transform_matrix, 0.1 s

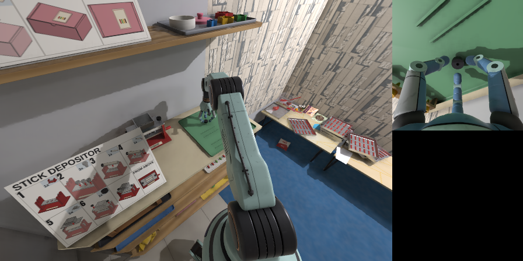R 505 -399 887, -1 2 -100, 93 36 0, 38, tips 0 -27 147, 23 13 147, -24 14 147. Base. Camera 29 154 1542, 49 -48 -73, -69 -72 0
matrix: -0.357 0.934 -0.010 0.505 0.934 0.357 0.017 -0.399 0.020 -0.004 -1.000 0.887; gripper: 0.038; thumb: 0.000 -0.027 0.147; index: 0.023 0.013 0.147; middle: -0.024 0.014 0.147
base: 0.000 0.000 0.000

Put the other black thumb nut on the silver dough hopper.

matrix: -0.357 0.934 -0.009 0.505 0.934 0.357 0.016 -0.400 0.018 -0.003 -1.000 0.875; index: 0.024 0.013 0.147; middle: -0.023 0.013 0.147
